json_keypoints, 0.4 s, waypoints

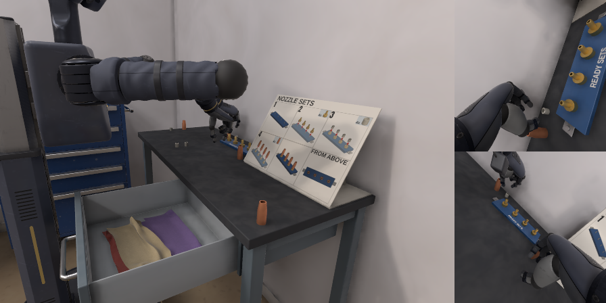R 528 -73 888, 0 0 -100, 99 13 0, 17, tips 15 24 124, 15 69 125, 6 44 74, -10 41 66, -21 39 60. L 747 160 875, 33 23 -92, -82 55 -16, 13, tips 15 -27 124, 15 -66 125, 6 -43 74, -10 -40 66, -22 -39 60. Base. Camera 4 -938 1147, 52 80 -30, 84 -54 3
{"right": {"points": [527.6, -73.1, 1007.8, 509.5, -75.7, 887.7, 546.5, -70.7, 887.9], "thumb": [14.8, 24.0, 124.1], "index": [15.4, 69.4, 125.2], "middle": [6.4, 43.5, 74.0], "ring": [-9.5, 40.5, 65.9], "little": [-21.5, 39.1, 59.8]}, "left": {"points": [707.6, 132.9, 984.8, 733.7, 169.5, 872.4, 760.6, 151.3, 877.5], "thumb": [15.1, -26.9, 124.0], "index": [14.9, -66.2, 125.0], "middle": [6.2, -43.3, 74.3], "ring": [-10.1, -40.2, 66.3], "little": [-21.6, -38.9, 59.7]}, "base": [0.0, 0.0, 0.000]}

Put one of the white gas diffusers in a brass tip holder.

{"right": {"points": [527.8, -73.4, 1007.8, 509.7, -76.0, 887.7, 546.5, -71.0, 887.8], "thumb": [14.3, 24.5, 124.2], "index": [15.4, 69.1, 125.1], "middle": [6.2, 43.7, 73.8], "ring": [-9.6, 39.9, 65.6], "little": [-21.3, 39.1, 59.8]}, "left": {"points": [713.9, 133.5, 980.1, 741.9, 168.8, 867.9, 765.1, 153.1, 872.4], "thumb": [15.2, -27.0, 125.0], "index": [15.2, -66.7, 125.6], "middle": [6.2, -44.3, 74.1], "ring": [-9.1, -40.1, 66.1], "little": [-20.6, -38.9, 59.7]}, "base": [0.1, 0.0, 0.000]}
